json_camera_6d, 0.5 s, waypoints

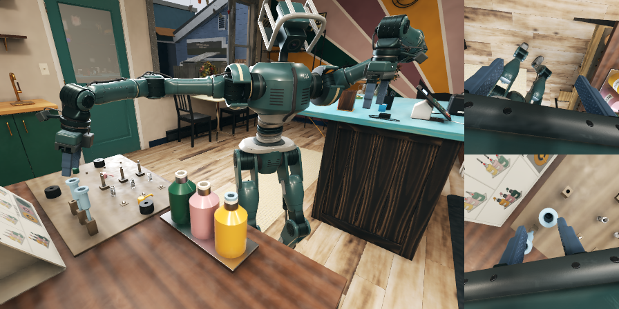R -470 39 657, -30 91 29, -23 -36 90, 47. L 450 -165 716, -1 92 38, -73 25 -63, 110. Base. Camera 1307, 2 -92 -38
{"right": {"position": [-0.470, 0.039, 0.657], "rotation": [-0.927, -0.204, -0.316, -0.228, -0.364, 0.903], "gripper": 0.047}, "left": {"position": [0.450, -0.165, 0.716], "rotation": [0.681, 0.289, -0.673, -0.732, 0.251, -0.633], "gripper": 0.110}, "base": [0.000, 0.000, 0.000]}

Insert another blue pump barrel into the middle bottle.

{"right": {"position": [-0.488, 0.041, 0.667], "rotation": [-0.935, -0.223, -0.275, -0.179, -0.374, 0.910], "gripper": 0.047}, "left": {"position": [0.450, -0.165, 0.716], "rotation": [0.681, 0.289, -0.673, -0.732, 0.251, -0.633], "gripper": 0.110}, "base": [0.000, 0.000, 0.000]}
